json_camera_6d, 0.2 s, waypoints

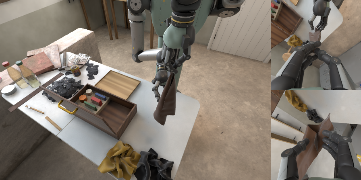R 136 46 706, -6 95 -29, 85 20 49, 37, tips 0 -28 145, 23 26 147, 0 27 146, -23 26 147. L 133 -84 503, 4 67 74, 99 -11 5, 0, tips 0 5 144, 23 5 144, 0 -11 149, -23 1 145. Base. Camera 729, -4 -67 -74
{"right": {"position": [0.136, 0.046, 0.706], "rotation": [-0.528, 0.221, 0.820, 0.847, 0.202, 0.491], "gripper": 0.037, "thumb": [0.000, -0.028, 0.145], "index": [0.023, 0.026, 0.147], "middle": [0.000, 0.027, 0.146], "ring": [-0.023, 0.026, 0.147]}, "left": {"position": [0.133, -0.084, 0.503], "rotation": [-0.119, -0.731, 0.672, 0.992, -0.114, 0.051], "gripper": 0.000, "thumb": [0.000, 0.005, 0.144], "index": [0.023, 0.005, 0.144], "middle": [0.000, -0.011, 0.149], "ring": [-0.023, 0.001, 0.145]}, "base": [0.000, 0.000, 0.000]}

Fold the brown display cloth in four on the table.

{"right": {"position": [0.138, 0.047, 0.705], "rotation": [-0.523, 0.222, 0.823, 0.851, 0.198, 0.487], "gripper": 0.029, "thumb": [0.000, -0.023, 0.145], "index": [0.023, 0.021, 0.147], "middle": [0.000, 0.022, 0.146], "ring": [-0.023, 0.021, 0.147]}, "left": {"position": [0.133, -0.084, 0.504], "rotation": [-0.114, -0.731, 0.673, 0.993, -0.110, 0.048], "gripper": 0.001, "thumb": [0.000, -0.004, 0.140], "index": [0.023, 0.005, 0.144], "middle": [0.000, 0.002, 0.144], "ring": [-0.023, 0.001, 0.145]}, "base": [0.000, 0.000, 0.000]}
